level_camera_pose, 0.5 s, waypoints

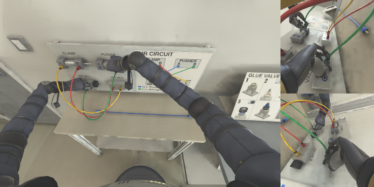R -132 391 490, -7 76 64, -99 -14 5, 3, tips 18 34 106, 18 58 108, 7 46 62, -10 43 55, -22 42 50. L -347 548 507, 30 72 63, -94 34 5, 3, tips 18 -33 106, 22 -57 108, 7 -45 63, -10 -43 56, -22 -42 51. Base. Camera 651, 0 77 64, 100 0 0
R467598373493576564401486505003t500500500i500500500m500500500r500500500l500500500 L413637377530572563406534505003t500500500i500500500m500500500r500500500l500500500 B500500500

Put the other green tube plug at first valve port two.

R468598375493576565401486506000t502519489i505480486r499500500l500499501 L414637379530572563406535505000t502479487i501519486m500500499r500501500
